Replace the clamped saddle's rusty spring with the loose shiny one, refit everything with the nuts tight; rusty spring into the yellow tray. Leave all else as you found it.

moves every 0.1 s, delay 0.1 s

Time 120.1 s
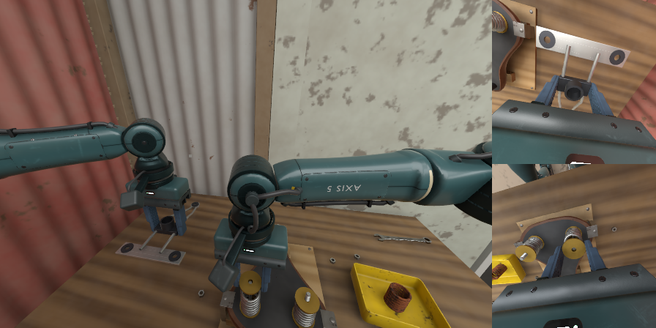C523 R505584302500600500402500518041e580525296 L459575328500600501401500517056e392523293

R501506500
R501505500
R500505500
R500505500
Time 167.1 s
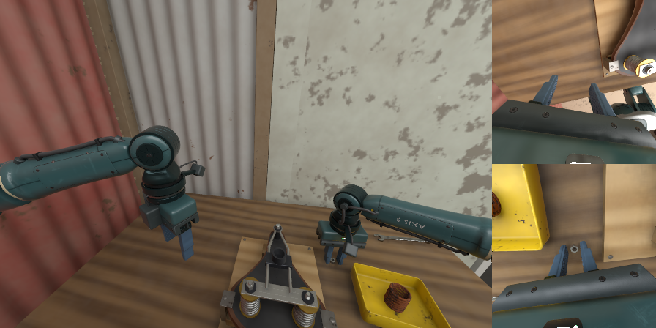C523 R566616339500600500400500510020e613550281 L468576318500600500578500437060e396538302

hold
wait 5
R500501501
hold
hold
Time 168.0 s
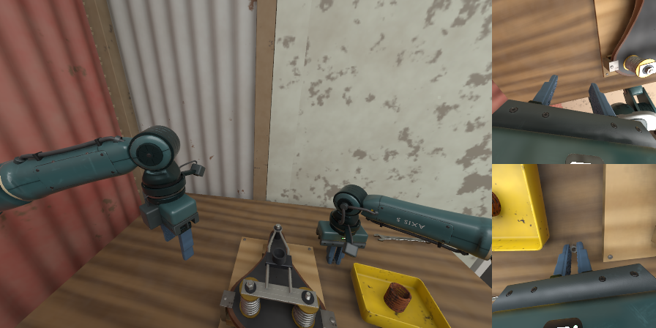C523 R566616339500600500400500510012e613550281 L468576318500600500578500437060e396538302

hold
R500491500500498500500
R499479499500494500500
R498462498500487500500
R496451496499481500500e500475500
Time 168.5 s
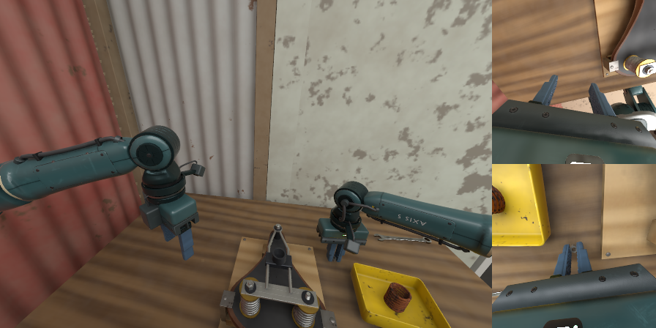C523 R566612339500600500400500506012e613549281 L468576318500600500578500437060e396538302

R493443492500476500500
R488443487500475500500
R481448479500474500500
R474454472499474500500
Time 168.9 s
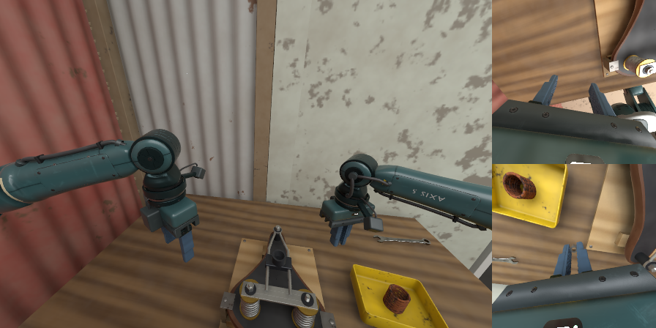C523 R563592336500600501403500475012e614540280 L468578318500600500578500437060e396538302

R468466463499474500500
R463478459499475500500
R460490455500475500500e491489504
R459498454499475500500
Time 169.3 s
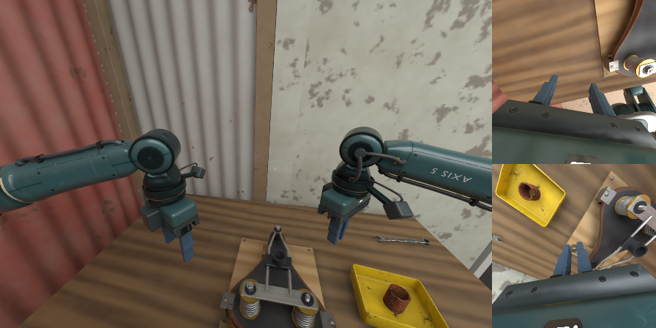C523 R551577322500600501419500441012e613533280 L468578318500600500578500437060e396538302

R460503454499475500500
R462506458499476500500
R472512469500481500500
R482514481500487501500
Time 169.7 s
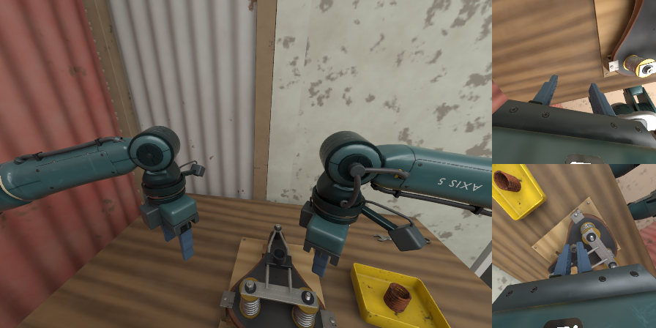C523 R534577301501600500448501414012e606530285 L468576318500600500578500437060e396538302

R492510491499494501500
R497504497
R499501500500500500500
hold
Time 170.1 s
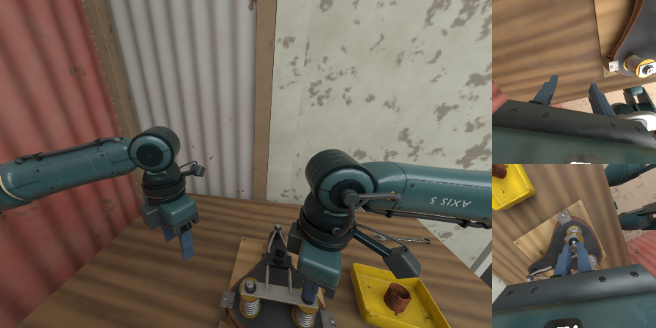C523 R530580298500600500456500410012e605532286 L468577318500600500578500437060e396538302

hold
R500502501500496500500
R500504501500493500500
R500505501500494500500
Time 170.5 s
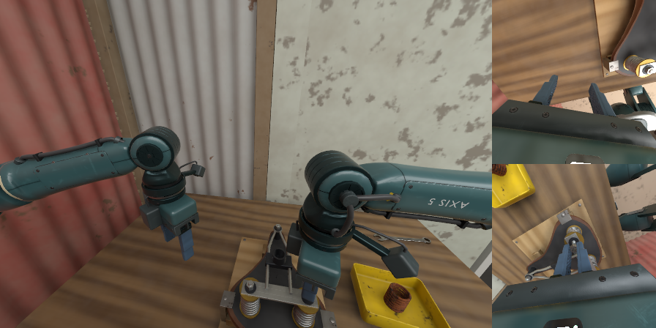C523 R530581298500600500460500408012e605533286 L468577318500600500578500437060e396538302

R500505500
R500505500
R500505500
R500500500
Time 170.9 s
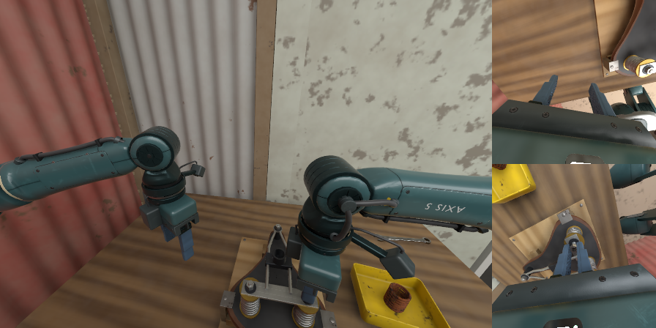C523 R530582298500600500462500407012e605533287 L468577318500600500578500437060e396538302

hold
hold
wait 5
R499500501
R499500500
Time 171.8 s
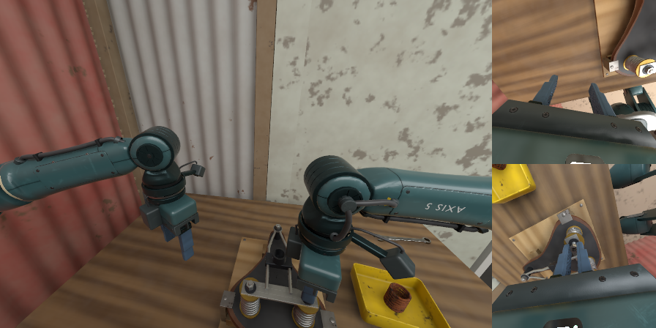C523 R530582298500600500462500407012e604533287 L468577318500600500578500437060e396538302

R500501499
hold
R502501499
R502501500
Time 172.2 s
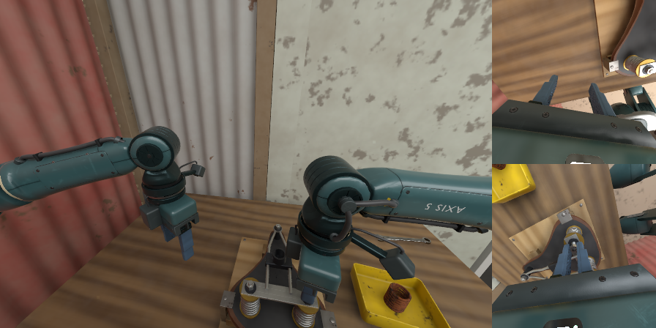C523 R530582298500600500462500407012e605533287 L468577318500600500578500437060e396538302

R501501501
hold
R499500502
R499500501
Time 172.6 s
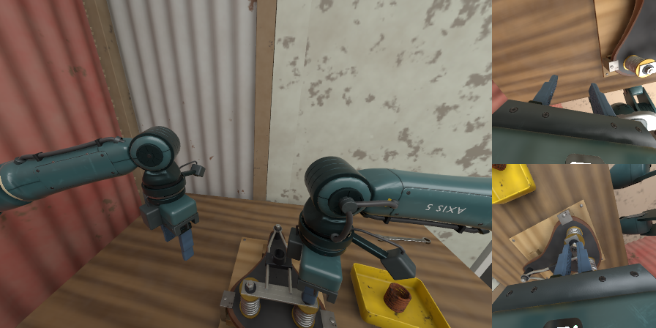C523 R531582298500600500462500407012e605534286 L468577318500600500578500437060e396538302

hold
R499501500
R499503500
R499504501
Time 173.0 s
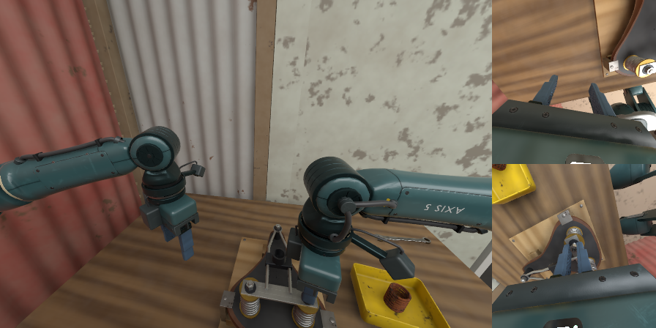C523 R530583298500600500462500407012e605534287 L468576318500600500578500437060e396538302

R500504501
R500504501
R500505501
R500500501
hold
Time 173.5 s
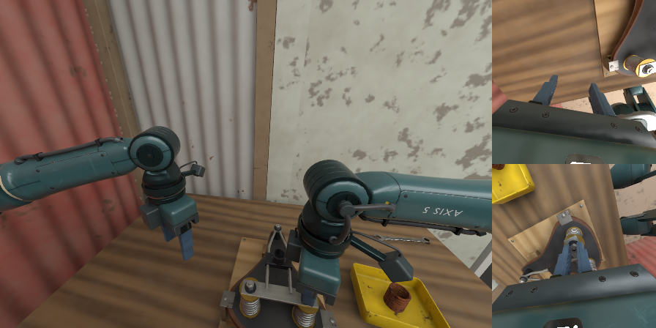C523 R530583298500600500462500407012e605534287 L468576318500600500578501437060e396538302

hold
hold
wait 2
R500500501500514500500
R500500501500529500500
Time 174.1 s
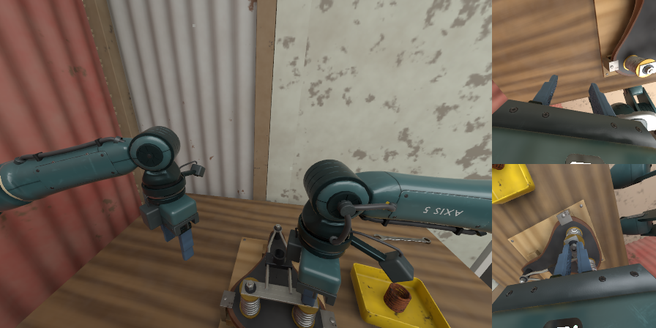C523 R530583298500600500461500408012e605534287 L468576318500600500578500437060e396538302

R500500501501544500500
R500500501501552501500e499492498
R500500501501558501500
R500500501500559501500e500489497
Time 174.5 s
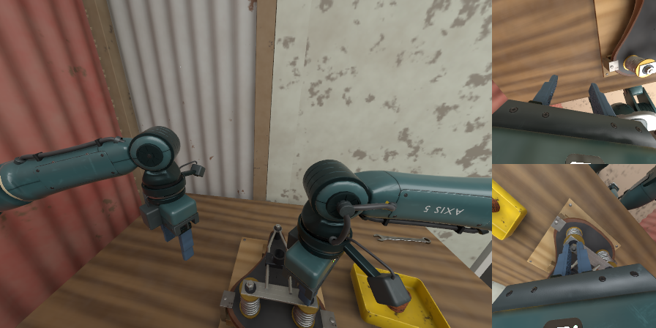C523 R530583298500600500414500450012e605532286 L468576318500600500578500437060e396538302

R500500501500559501500
R500500501501559501500
R500500501501559501500e500488496
R500500501501559501500
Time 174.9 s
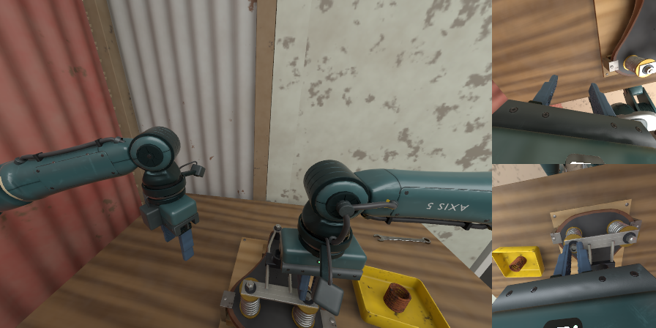C523 R531584298500600500405500530012e605527285 L468577318500600500578500437060e396538302

R500500501501559501500
R500500501501559501500
R499500501500559501500e498488497
R499500501500559501500
